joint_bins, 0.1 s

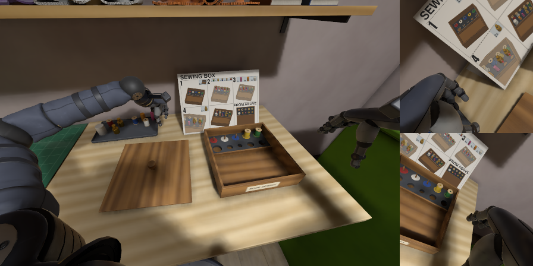R joints -22 130 32 118 105 -44 33, 494 -225 1037, 0 0 -100, 94 34 0, 96, tips 15 -12 123, 21 106 124, 4 106 125, -13 107 122, -28 104 102. L joints 85 72 -79 107 65 -68 44, 560 363 924, 1 0 -100, -100 -8 -1, 25, tips 15 -19 124, 15 -75 125, 6 -43 74, -10 -40 66, -22 -39 60. Torso joints 591. Base. Head 20 42. Camera 128 29 1309, 70 25 -67, 34 -94 0

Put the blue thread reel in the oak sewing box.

128 128 128 128 128 128 128 255 128 128 128 128 128 128 128 128 128 128 128 128 128 128 128 126 131 130 117 131 131 120 68 128 128 128 128 128 128 128 128 128 128 128 128 128 128 128 128 128 128 128 128 128
